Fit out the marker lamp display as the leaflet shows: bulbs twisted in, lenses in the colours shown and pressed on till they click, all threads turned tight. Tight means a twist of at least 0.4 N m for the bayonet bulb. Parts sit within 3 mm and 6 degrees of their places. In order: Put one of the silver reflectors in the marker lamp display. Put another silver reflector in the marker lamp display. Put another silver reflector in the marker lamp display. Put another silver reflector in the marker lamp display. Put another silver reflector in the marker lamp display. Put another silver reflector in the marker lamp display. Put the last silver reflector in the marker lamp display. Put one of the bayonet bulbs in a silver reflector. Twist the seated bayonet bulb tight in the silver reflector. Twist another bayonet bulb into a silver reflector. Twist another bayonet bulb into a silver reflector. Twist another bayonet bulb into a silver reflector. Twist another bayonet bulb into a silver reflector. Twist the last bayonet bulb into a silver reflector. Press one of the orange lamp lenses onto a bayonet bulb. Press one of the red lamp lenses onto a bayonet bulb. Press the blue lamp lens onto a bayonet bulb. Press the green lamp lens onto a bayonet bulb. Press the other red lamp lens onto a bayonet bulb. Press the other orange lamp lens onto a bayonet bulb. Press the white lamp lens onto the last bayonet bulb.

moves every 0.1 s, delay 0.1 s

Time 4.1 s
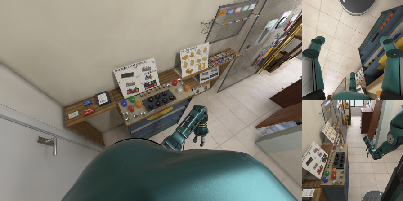C555 R582686306500600500457500590148t500416653i573542653m427542653e529637275 E475555

hold
R497499506500498500500t500506500i495497500m505497500
R492498515500495500500t500512500i490494500m510494500
R486497526500492500500i490494500m510494500
R479496535500489500500t500509500i491495500m509495500
R473495541500487500500t500506500i491495500m509495500
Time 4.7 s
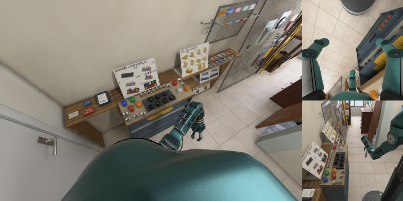C555 R576685316500600500447500585126t500428653i562536653m438536653e527636280 E475555

R468494543500486500500t500505500i491495500m509495500
R466494541500486500500t500505500i491495500m509495500
R464494539500486500500t500507500i491495500m509495500
R462494537501486500500t500508500i490495500m510495500
R460494535501486501500t500508500i490494500m510494500
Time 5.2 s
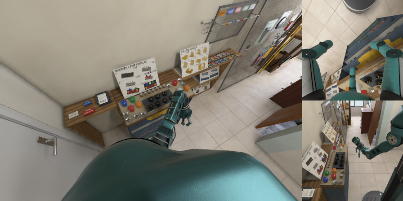C555 R558682338501600500427501568099t500438653i549528653m451528653e519633290 E475555

R457494533500487501500t500508500i490494500m510494500
R456493531500487500500t500508500i490494500m510494500
R454494528501486500500t500508500i490494500m510494500
R453494526501486501500t500508500i491495500m509495500
R452494522500487501500t500511500i495497500m505497500
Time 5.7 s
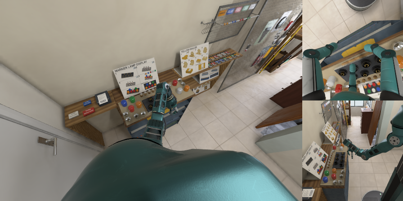C555 R534678354501600500412501548069t500450653i534520653m466520653e508629298 E475555

R451494520500487500500t500512500i496498500m504498500
R450493518500487500500t500508500
R448493515500487501500t500508498i487492496m513492496
R448493513500487501500t500503500i499500500m501500500
R447494510500487501500t500506499i495497498m505497498
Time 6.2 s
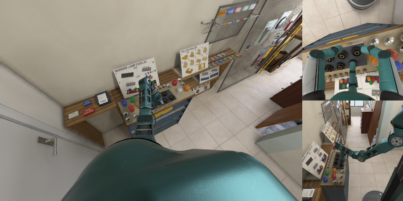C555 R506675363501600499403501525046t500464652i525514651m475514651e495626302 E475555

R447493507501487501500t500501500i506503501m494503501
R447493504501487500500
R447494502500488500500
R447494500500488501500
R447493497500487501500t500500501
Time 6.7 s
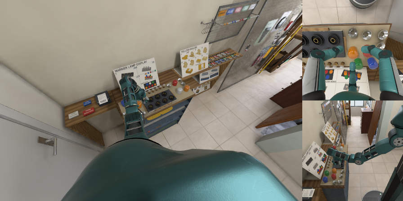C555 R477672365500600500400500501053t500465652i530517652m470517652e480622303 E475555

R447493494500487500500
R447493491500488500500
R448493489500488501500
R448492487500488501500
R449493484500488500500
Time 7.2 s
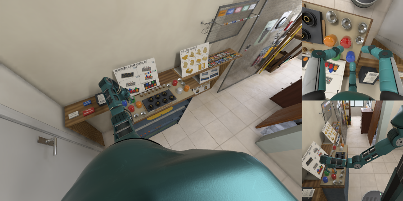C555 R449668360500600500402500478053t500465653i530517652m470517652e466618300 E475555

R453494482500488500500
R458494482500489501500
R467495485500492501500
R477496489500494500500
R487498494
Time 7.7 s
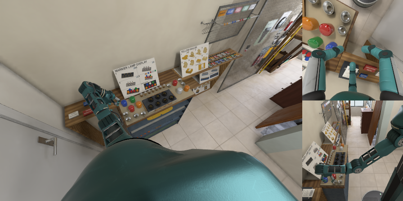C555 R429665351501600500408501461053t500465653i530517652m470517652e456616295 E475555

hold
hold
hold
hold
hold
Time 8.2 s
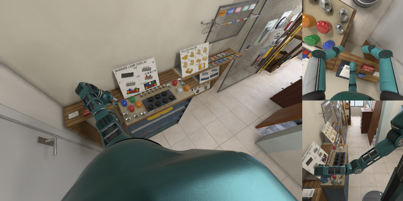C555 R427665351500600500408501461053t500465653i530517652m470517652e455615295 E475555

B500500497
B500500491
B500500485
B500500479
B500500473
R501500501 B500500467
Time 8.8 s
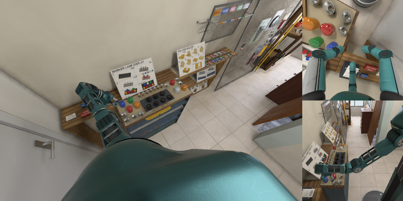C555 R427665351501600500408501461053t500465653i530517652m470517652e456615296 E475555

B500500462
B500500457
B500500453
R501499500 B500500448
B500500443
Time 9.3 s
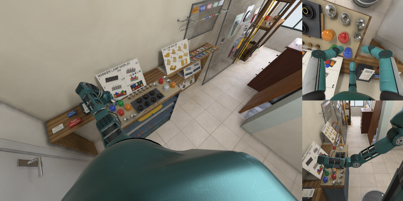C555 R428665351500600500408501461053t500465653i530517652m470517652e456615296 E475555

R501500500 B500500438
B500500434
B500500431
B500500428
B500500424
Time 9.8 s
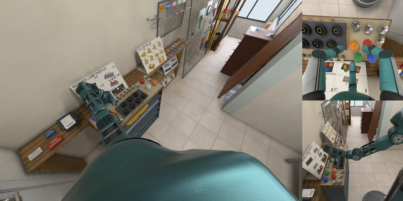C555 R428665351500600500408501461053t500465653i530517652m470517652e457615297 E475555

B500500421
R501500500 B500500419
B500500417
B500500415
B500500414
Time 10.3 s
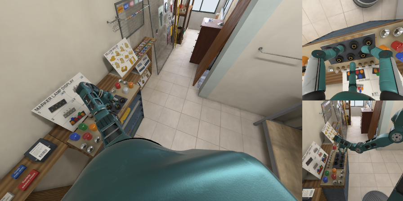C555 R428665351500600500408501461053t500465653i530517652m470517652e457615297 E475555

B500500413
B500500413
B500500414
B500500413
B500500414
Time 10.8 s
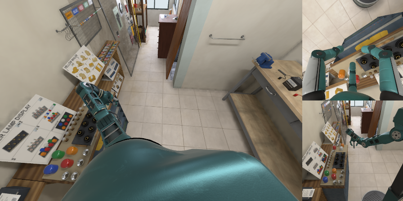C555 R428665351500600500408500461053t500465653i530517652m470517652e457615297 E475555

B500500415
B500500417
B500500419
B500500421
B500500424
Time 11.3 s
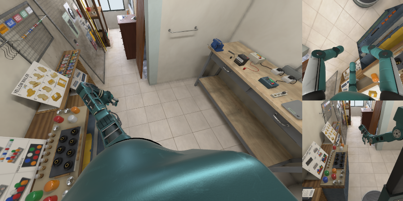C555 R428665351500600500408500461053t500465653i530517652m470517652e457615297 E475555

B500500428
B500500431
B500500435
B500500439
B500500443
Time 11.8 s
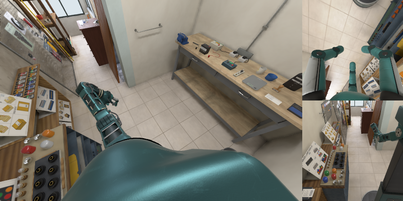C555 R428665351500600500408500461053t500465653i530517652m470517652e457615296 E475555

B500500448
R499500500 B500500453
B500500458
B500500463
B500500469
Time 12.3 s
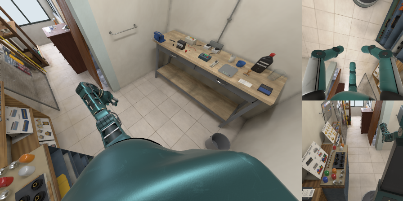C555 R428665351500600500408500461053t500465653i530517652m470517652e456615296 E475555

R499499499 B500500474
B500500480
B500500486
B500500492
hold
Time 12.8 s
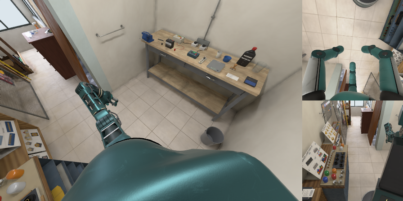C555 R427665351500600500408500461053t500465653i530517652m470517652e455615295 E475555

B502500504
B506500512
R499501500 B510500520
B514500527
R498501501 B517501534
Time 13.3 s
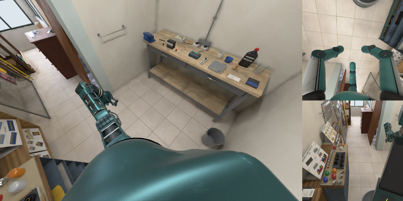C555 R427664351500600500408500461053t500465653i530517652m470517652e453615296 E475555

B521501541
B524501547
R499500500 B527501551
B529502557
R499501500500499500500 B532502563
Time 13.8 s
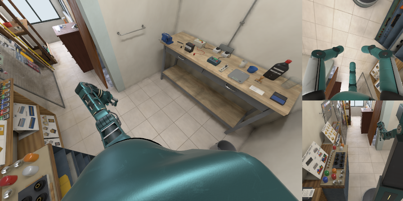C555 R427664351500600500408500461053t500465653i530517652m470517652e452615295 E475555

B535502567
B538502571
R499500500 B540503576
B541503580
B542503581
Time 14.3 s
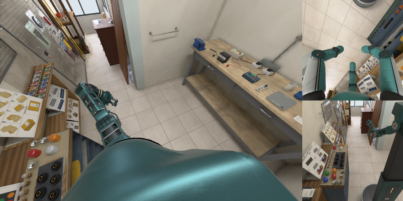C555 R427665350500600500408500460053t500465653i530517652m470517652e451615295 E475555

R499500499 B542503581
B543504584
B544504585
B544504583
R499500500 B544504583
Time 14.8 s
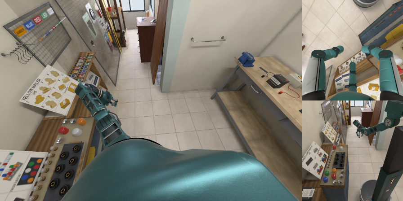C555 R427665350500600500408500460053t500465653i530517652m470517652e451615295 E475555

B543504581
B541504579
B540504576
B539503573
B537503568
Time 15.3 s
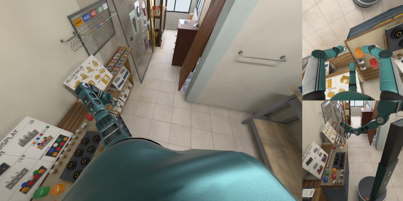C555 R427665350500600500408501460053t500465653i530517652m470517652e452615295 E475555

B534503566
B532503562
B529502555
R501499499 B527502549
B524502544
